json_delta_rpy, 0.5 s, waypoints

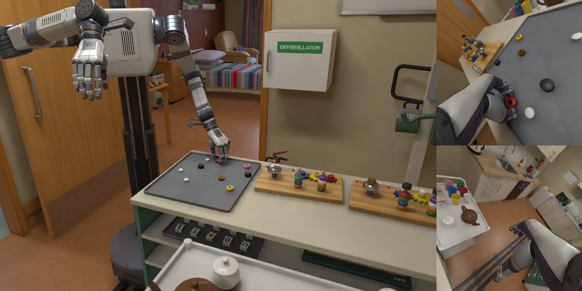R 624 20 447, 0 0 -100, 100 0 0, 96, tips 15 -12 123, 21 106 124, 4 106 125, -13 107 122, -28 104 102. L 223 388 19, 0 0 -100, -83 -56 1, 24, tips 15 -26 125, 24 -65 125, 6 -65 126, -10 -40 66, -21 -39 60. Base. Camera 1532 250 640, -92 10 -39, 12 99 -2

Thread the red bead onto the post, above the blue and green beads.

{"right": {"position": {"x": 0.3, "y": 0.0, "z": 0.1}}, "left": {"position": {"x": 2.2, "y": 1.8, "z": 14.0}, "grip": 0.07, "thumb": {"thumb_x": 1.0, "thumb_y": -11.3, "thumb_z": -3.7}, "index": {"index_x": -1.2, "index_y": 3.4, "index_z": -1.3}, "middle": {"middle_x": 0.0, "middle_y": 5.2, "middle_z": -2.6}, "ring": {"ring_x": 0.0, "ring_y": -0.3, "ring_z": -3.8}, "little": {"little_x": 1.0, "little_y": -0.5, "little_z": -3.8}}}
